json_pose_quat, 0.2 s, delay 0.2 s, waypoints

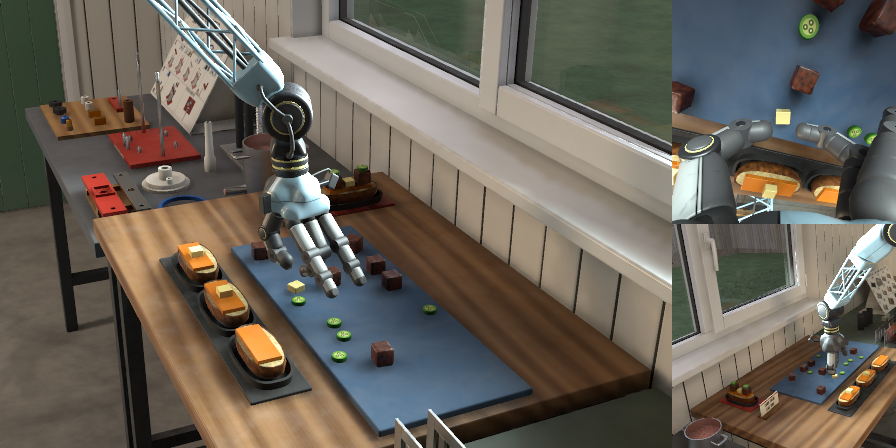R 777 13 51, 1 -7 -100, 23 -97 7, 28, tips 0 -26 158, 30 125 157, 0 25 160, -30 124 157. Base. Camera 126 -1288 800, 44 79 -42, 87 -49 0
{"arm": {"position": [0.777, 0.013, 0.051], "rotation": [0.034, 0.993, 0.114, 0.001], "gripper": 0.028, "thumb": [0.000, -0.026, 0.158], "index": [0.030, 0.125, 0.157], "middle": [0.000, 0.025, 0.160], "ring": [-0.030, 0.124, 0.157]}, "base": [0.000, 0.000, 0.000]}

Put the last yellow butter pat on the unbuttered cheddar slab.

{"arm": {"position": [0.776, 0.011, 0.031], "rotation": [0.034, 0.992, 0.118, 0.002], "gripper": 0.027, "index": [0.030, 0.124, 0.157]}}
